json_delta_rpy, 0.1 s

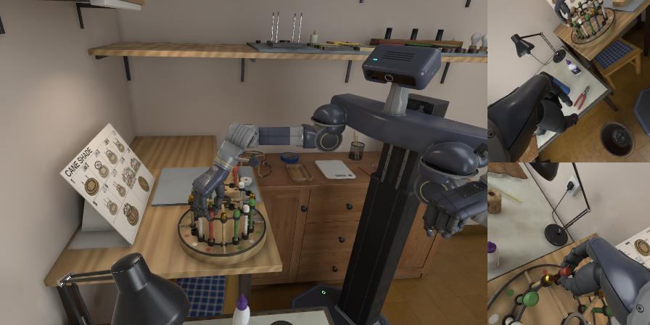R 612 -118 145, 2 4 -100, 99 13 3, 11, tips 14 32 124, 24 58 126, 7 58 125, -10 43 56, -22 42 51. L 248 300 231, 0 -1 -100, -82 57 0, 7, tips 15 -31 125, 15 -62 125, 6 -44 74, -10 -41 66, -21 -39 59. Base. Camera 892 497 639, -48 -76 -44, -85 52 3

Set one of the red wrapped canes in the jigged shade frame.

{"right": {"grip": 0.00, "thumb": {"thumb_x": -0.7, "thumb_y": -4.9, "thumb_z": 1.5}, "index": {"index_x": 0.5, "index_y": 3.1, "index_z": 1.0}, "middle": {"middle_x": 0.2, "middle_y": 2.1, "middle_z": 0.6}}}
